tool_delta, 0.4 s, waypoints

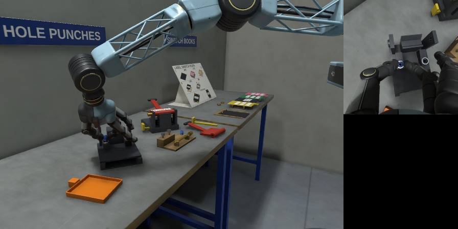R -241 293 794, -4 84 54, 99 -6 16, 10, tips 0 -17 176, 30 94 176, 0 16 177, -30 102 174. Base. Camera 378, 0 26 96, 100 1 0

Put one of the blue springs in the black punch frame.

R497499504500500501490t500508496i500500500m500485494r500507496 B500500500
